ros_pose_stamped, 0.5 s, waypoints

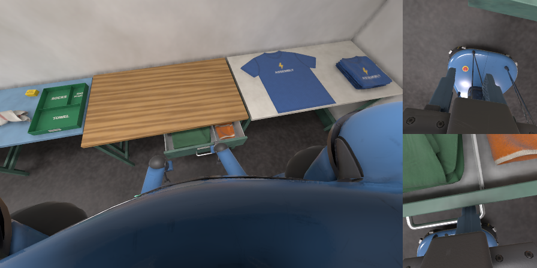R 420 -183 105, 39 -1 -92, -1 -100 1, 0. L 306 152 207, 9 1 -100, 0 -100 -1, 46. Base. Camera 86 -13 1084, 42 -9 -90, -20 -98 0
right_pose: {position: {x: 0.4196, y: -0.1833, z: 0.1052}, orientation: {x: 0.980, y: -0.003, z: 0.199, w: 0.004}}
right_gripper: {position: 0.0000}
left_pose: {position: {x: 0.3060, y: 0.1525, z: 0.2068}, orientation: {x: -0.999, y: 0.001, z: -0.043, w: 0.003}}
left_gripper: {position: 0.0456}
base: {forward: 0.0000, left: 0.0000, turn_left: 0.000}

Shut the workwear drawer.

right_pose: {position: {x: 0.5162, y: -0.1819, z: 0.1083}, orientation: {x: 0.964, y: -0.001, z: 0.265, w: 0.000}}
right_gripper: {position: 0.0002}
left_pose: {position: {x: 0.3078, y: 0.1525, z: 0.2060}, orientation: {x: -0.999, y: 0.001, z: -0.040, w: 0.003}}
base: {forward: 0.0002, left: -0.0001, turn_left: 0.000}
